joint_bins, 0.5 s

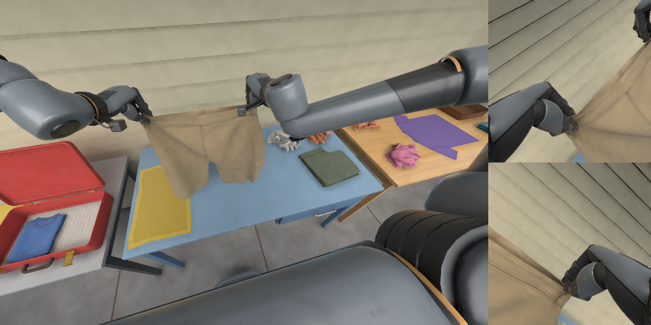R joints 115 85 -125 136 16 -55 111, 589 -161 1393, 49 0 -87, 87 0 49, 0, tips 14 41 123, 24 48 124, 6 53 125, -13 48 121. L joints 94 94 -86 118 -113 30 -134, 585 160 1395, 40 -15 -91, -85 31 -42, 0, tips 17 -36 125, 24 -51 125, 6 -51 126, -13 -48 120. Torso joints 937. Base. Head -14 52. Camera 124 -19 1685, 60 -15 -78, -25 -97 0

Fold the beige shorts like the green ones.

128 128 128 128 128 128 128 0 128 128 128 128 128 128 128 128 128 128 128 128 128 128 128 128 128 128 128 0 128 128 128 128 128 128 128 128 128 128 128 128 128 128 128 128 128 128
